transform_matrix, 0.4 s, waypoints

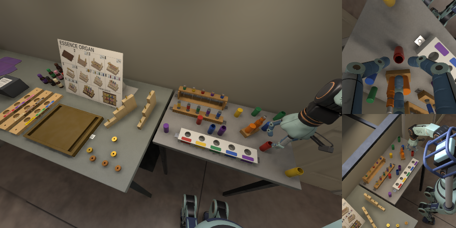R 344 -169 104, 0 0 -100, 0 100 0, 39, tips 0 -28 147, 24 14 147, -24 14 147. Base. Camera 49 222 592, 58 10 -81, 16 -99 0
matrix: -1.000 0.000 0.000 0.344 0.000 1.000 0.000 -0.169 0.000 0.000 -1.000 0.104; gripper: 0.039; thumb: 0.000 -0.028 0.147; index: 0.024 0.014 0.147; middle: -0.024 0.014 0.147
base: 0.000 0.000 0.000

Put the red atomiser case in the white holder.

matrix: -1.000 0.000 0.000 0.344 0.000 1.000 0.000 -0.168 0.000 0.000 -1.000 0.055; gripper: 0.040
